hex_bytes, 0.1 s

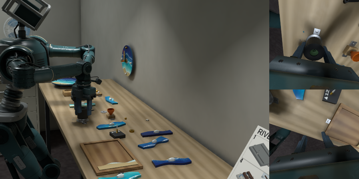R -224 528 1599, 1 100 0, 82 0 -57, 50. L -270 617 1854, 0 100 -1, 93 0 36, 57. Base. Camera 667, 1 25 97, 100 -2 0

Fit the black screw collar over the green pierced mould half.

8008008008008008008AE800800800800800800863800800800
